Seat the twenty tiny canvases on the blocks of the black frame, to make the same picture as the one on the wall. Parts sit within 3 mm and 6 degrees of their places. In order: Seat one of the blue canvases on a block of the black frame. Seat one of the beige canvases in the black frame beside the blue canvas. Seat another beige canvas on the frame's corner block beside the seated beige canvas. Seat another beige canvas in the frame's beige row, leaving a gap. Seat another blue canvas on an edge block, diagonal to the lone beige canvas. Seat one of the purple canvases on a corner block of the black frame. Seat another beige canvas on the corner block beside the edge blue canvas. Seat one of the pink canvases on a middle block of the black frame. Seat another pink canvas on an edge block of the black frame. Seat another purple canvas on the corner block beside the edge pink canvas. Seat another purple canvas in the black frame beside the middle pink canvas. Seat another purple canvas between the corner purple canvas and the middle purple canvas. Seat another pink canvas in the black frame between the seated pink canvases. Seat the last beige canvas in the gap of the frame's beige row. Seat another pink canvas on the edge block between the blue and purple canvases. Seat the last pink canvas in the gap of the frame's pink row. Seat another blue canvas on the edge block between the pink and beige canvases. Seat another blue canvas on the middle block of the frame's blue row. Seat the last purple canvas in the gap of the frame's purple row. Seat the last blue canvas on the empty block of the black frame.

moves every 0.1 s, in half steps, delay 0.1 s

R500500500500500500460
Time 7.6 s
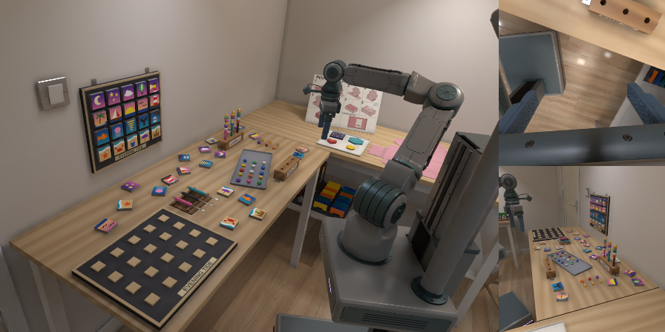C529 R583622545500600499510501600110e656568496

R499506510500502500460
R498516527500504500476
R498532551500506500500
R499544572500510500500
R497554587500512500500
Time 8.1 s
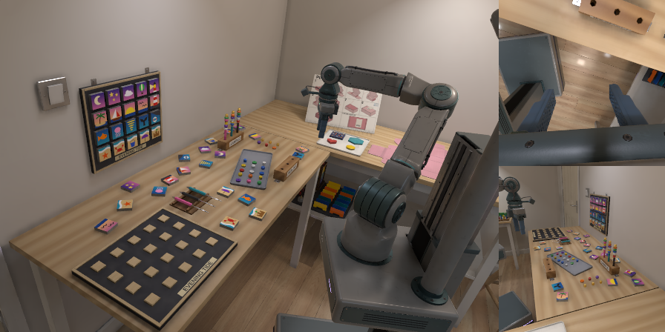C529 R583626552500600499513501599066e655570499

R496560597501514498500e469544561
R495562601503514500500
R497564602502514501500
R497564602502514501500
R497564602501516498500
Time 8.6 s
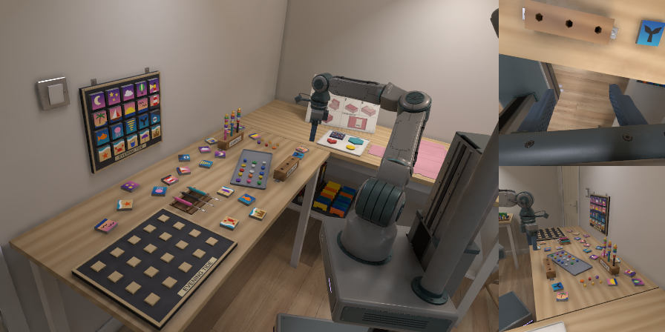C529 R582642577499600499525501597066e646581514

R496562604501516498500
R496562604503514500500
R497564600503514500500
R497564592503514500500
R496560576503512500500
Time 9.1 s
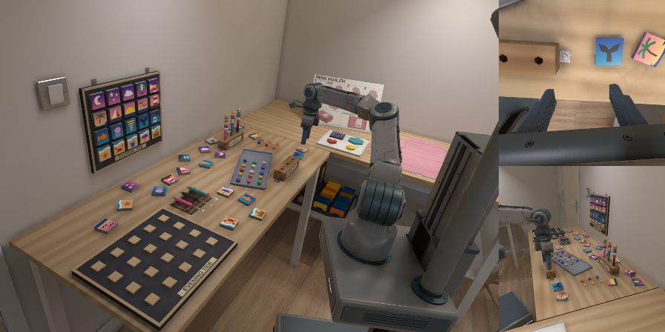C529 R581659603500600499538501593066e631596528

R497556556501508498500
R499544536
R500528521502502501500
R502512510502502501500
hold
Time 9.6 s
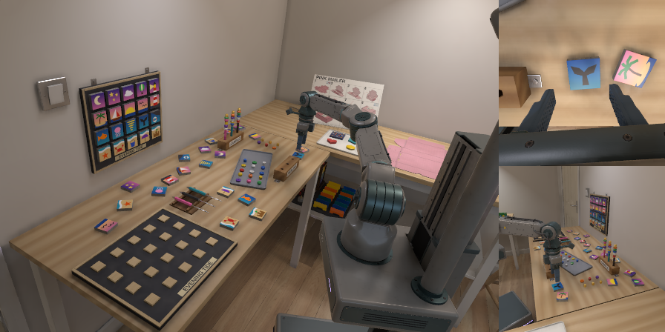C529 R581670615500600500543500590066e618609535

hold
R500500500
R500500500
R496518502
R491544508
R491560508e485528505
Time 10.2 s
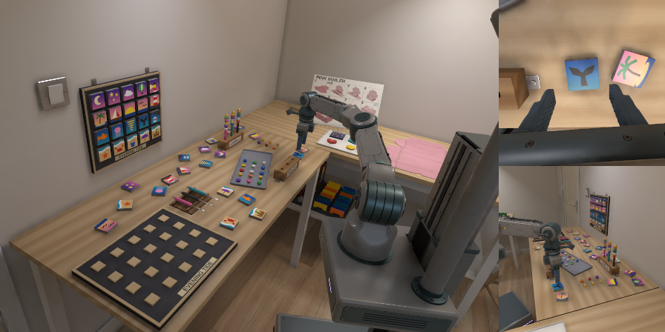C529 R581671615500600500543500590066e617610535

R493560505e488522505
R500544500
R503528500
R500514500
hold
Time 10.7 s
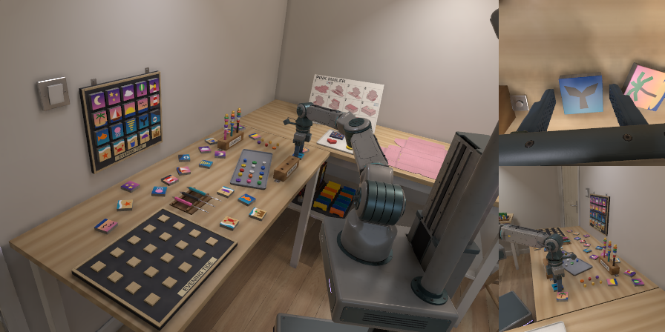C529 R580684616500600500543500590066e615615536

hold
hold
R500500500500500500477
hold
hold
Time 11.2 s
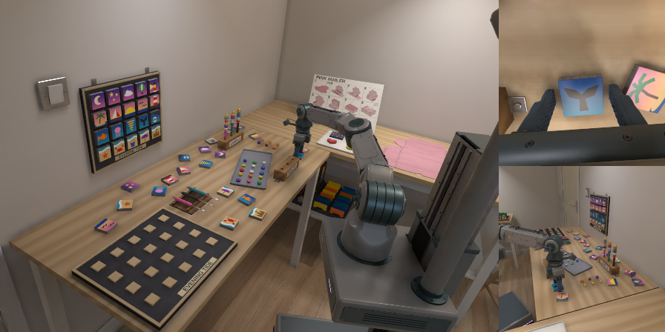C529 R580685616500600500543500590052e615616536

hold
R500494500
R500476500
R500452497
R493424489
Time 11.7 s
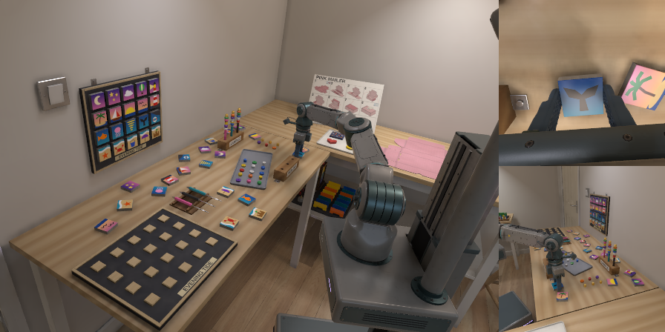C529 R580682616500600500543500590049e615615536

R484412473
R463428445
R444456415500502500500
R432480398
R430494394
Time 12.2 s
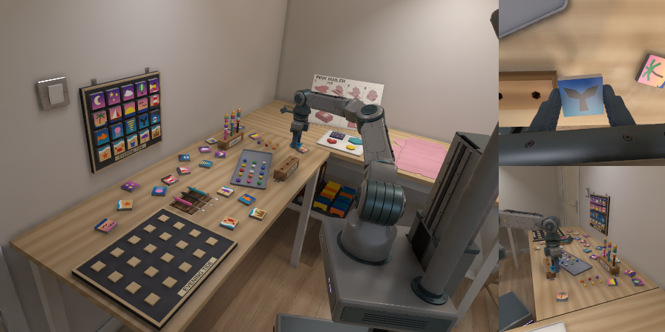C529 R571665603500600501544499590049e621600532

R429502392
R429502392499502502500
R429500392
R429500392
R428500394
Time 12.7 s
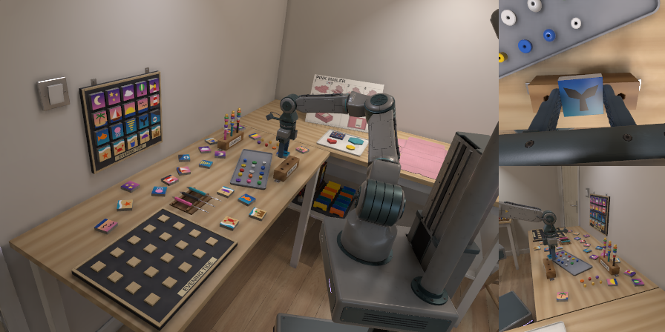C529 R553665575500600501545499589049e624589527

R428500394499502502500
R429500392
R430500394e463480494
R429498392e456482496
R430500394
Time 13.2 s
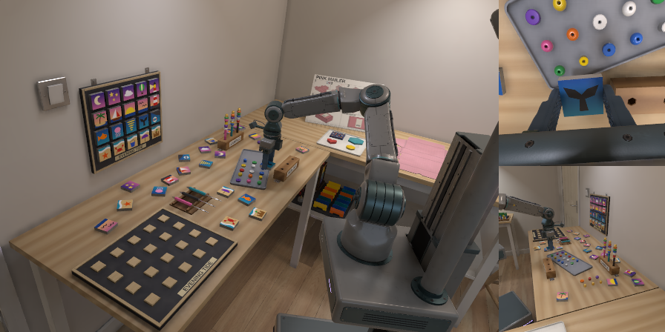C529 R535665547500600500546500589049e617581524

R430500394500502500500
R430500394
R429500392
R429500392499502502500
R430500394
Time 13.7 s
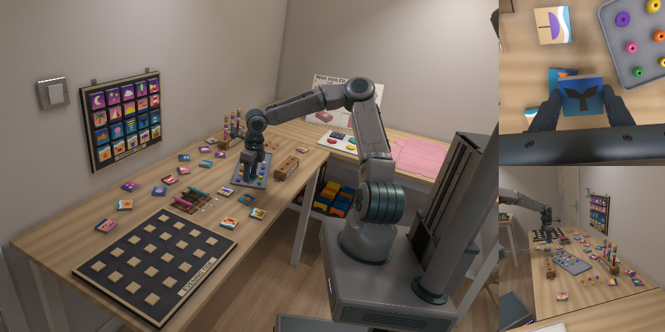C529 R516665519500600501547499588049e600576522

R430498394
R430498394e416502481
R429500392
R430500394499502502500
R430500394
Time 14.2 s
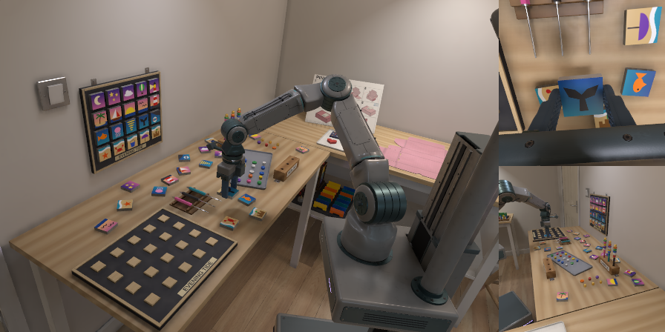C529 R498665492500600500548500588049e579574517

R430500394
R430500394500502500500
R430498394
R432500395
R435502400499502502500
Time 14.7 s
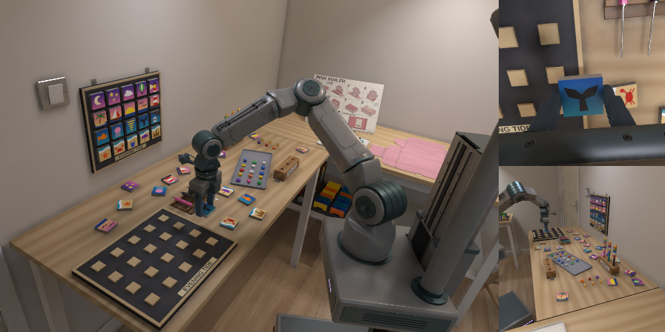C529 R480665464501600501549499587049e555576505

R442504408
R452508427
R464512446
R478510468
R489506482
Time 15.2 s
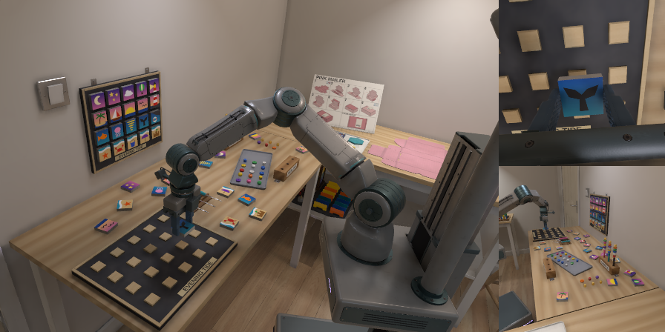C529 R467667445500600500550500587049e538581492

R495502493
hold
hold
R502504501
R503522503
